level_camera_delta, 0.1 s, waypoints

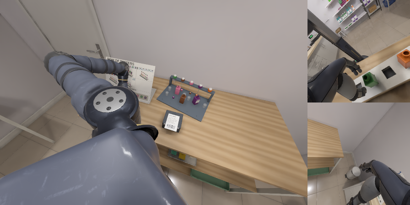R 469 199 -326, 0 100 0, 89 0 46, 96, tips 15 -12 123, 21 106 124, 4 106 125, -13 107 122, -28 104 102. L -219 560 476, 0 100 1, 15 -1 99, 42, tips 14 -18 124, 24 -75 125, 6 -75 125, -10 -42 58, -22 -41 52. Base. Head 63 51. Camera 685, 0 77 63, 100 0 0

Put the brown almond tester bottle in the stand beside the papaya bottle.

R501501500500500500500 L525492505500493500502t500501500i500500500m500500500r500501504l501501503 B500500500 E499500
